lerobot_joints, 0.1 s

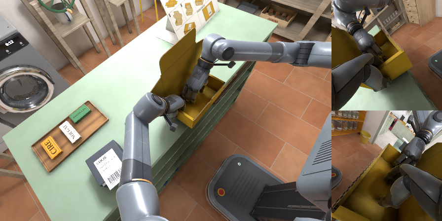R joints 36 37 -37 105 75 -76 -36, 520 -39 19, 0 0 -100, 2 100 0, 50, tips 17 13 124, 27 80 125, 6 80 124, -16 80 121. L joints 69 64 -87 88 -52 47 108, 524 99 27, 0 0 -100, -3 100 0, 4, tips 17 -39 122, 25 -59 124, 6 -60 123, -14 -62 120. Torso joints 646. Base. Camera 311 339 646, 37 -32 -87, -75 -65 -8
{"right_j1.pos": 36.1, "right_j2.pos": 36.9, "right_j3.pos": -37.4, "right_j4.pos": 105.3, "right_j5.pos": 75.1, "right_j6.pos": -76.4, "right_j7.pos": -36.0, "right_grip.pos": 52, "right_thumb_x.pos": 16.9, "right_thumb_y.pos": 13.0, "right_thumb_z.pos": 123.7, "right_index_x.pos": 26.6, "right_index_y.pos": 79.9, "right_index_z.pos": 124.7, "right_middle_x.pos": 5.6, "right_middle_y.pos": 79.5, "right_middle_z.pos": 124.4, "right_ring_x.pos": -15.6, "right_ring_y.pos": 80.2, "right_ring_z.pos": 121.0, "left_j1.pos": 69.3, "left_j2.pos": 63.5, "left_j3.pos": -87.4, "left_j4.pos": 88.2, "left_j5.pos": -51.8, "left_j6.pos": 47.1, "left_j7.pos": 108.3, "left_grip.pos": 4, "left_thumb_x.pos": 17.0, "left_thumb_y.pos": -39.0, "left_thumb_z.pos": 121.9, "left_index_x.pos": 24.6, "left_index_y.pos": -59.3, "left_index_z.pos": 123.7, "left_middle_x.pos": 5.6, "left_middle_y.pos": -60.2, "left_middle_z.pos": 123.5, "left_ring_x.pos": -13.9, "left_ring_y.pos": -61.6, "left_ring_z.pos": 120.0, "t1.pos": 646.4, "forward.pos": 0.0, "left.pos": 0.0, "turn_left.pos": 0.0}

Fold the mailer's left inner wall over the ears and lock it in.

{"right_j1.pos": 35.9, "right_j2.pos": 36.8, "right_j3.pos": -37.7, "right_j4.pos": 104.7, "right_j5.pos": 75.2, "right_j6.pos": -76.5, "right_j7.pos": -36.2, "right_grip.pos": 56, "right_thumb_x.pos": 17.4, "right_thumb_y.pos": 13.5, "right_thumb_z.pos": 123.3, "right_index_x.pos": 26.6, "right_index_y.pos": 80.4, "right_index_z.pos": 125.7, "right_middle_x.pos": 5.6, "right_middle_y.pos": 90.5, "right_middle_z.pos": 125.9, "right_ring_x.pos": -15.6, "right_ring_y.pos": 83.2, "right_ring_z.pos": 121.0, "left_j1.pos": 69.4, "left_j2.pos": 63.2, "left_j3.pos": -87.3, "left_j4.pos": 87.8, "left_j5.pos": -51.7, "left_j6.pos": 47.4, "left_j7.pos": 108.3, "left_grip.pos": 0, "left_thumb_x.pos": 20.0, "left_thumb_y.pos": -59.1, "left_thumb_z.pos": 113.7, "left_index_x.pos": 23.7, "left_index_y.pos": -48.6, "left_index_z.pos": 119.8, "left_middle_x.pos": 5.6, "left_middle_y.pos": -54.0, "left_middle_z.pos": 121.4, "left_ring_x.pos": -13.9, "left_ring_y.pos": -60.1, "left_ring_z.pos": 119.9, "t1.pos": 645.8, "forward.pos": 0.0, "left.pos": 0.0, "turn_left.pos": 0.0}
